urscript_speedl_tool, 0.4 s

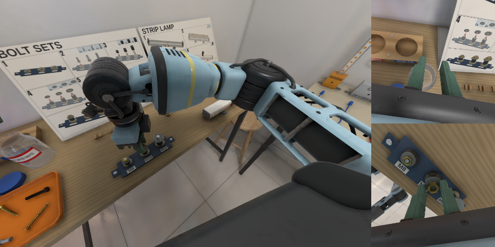R -136 325 203, -1 100 1, -11 -1 99, 24. L -457 205 189, -37 66 65, 87 -1 50, 25. Base. Head -20 48. Camera 1180, 0 74 67, 100 0 0

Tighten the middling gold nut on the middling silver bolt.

speedl(in_tool([0.000, 0.000, 0.000, 0.01, 0.00, -2.19]), a=5) # right
rq_move(198) # right
speedl(in_tool([0.000, 0.000, 0.000, 0.00, 0.00, 0.00]), a=5) # left
rq_move(197) # left
set_base([0.000, 0.000, 0.000])
set_head([0.00, 0.00])
